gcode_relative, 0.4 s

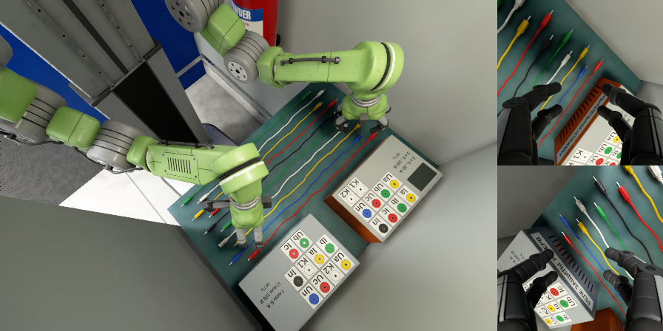R 495 -93 137, 21 -21 -95, -69 66 -30, 71, tips 18 -44 147, 18 43 147, -18 43 147, -18 -43 147. L 547 307 146, 18 22 -96, 84 48 27, 55, tips 18 37 147, 18 -34 147, -18 -34 147, -18 35 147. Base. Camera 542 -99 746, -24 19 -95, 76 65 -6

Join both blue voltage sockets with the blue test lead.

T1 G91 G1 X7.5 Y-3.1 Z-9.1 A-6.4 B1.3 C8.4 S50.5
T1 M100 (thumb) 0.0 8.7 0.1
T1 M100 (index) 0.0 -7.0 0.0
T1 M100 (middle) 0.0 -7.0 0.0
T1 M100 (ring) 0.0 7.0 0.0
T2 G91 G1 X10.6 Y14.3 Z-14.7 A11.0 B3.0 C-11.2 S36.0
T2 M100 (thumb) 0.0 -7.6 0.1
T2 M100 (index) 0.0 3.9 0.1
T2 M100 (middle) 0.0 3.9 0.1
T2 M100 (ring) 0.0 -5.2 0.1
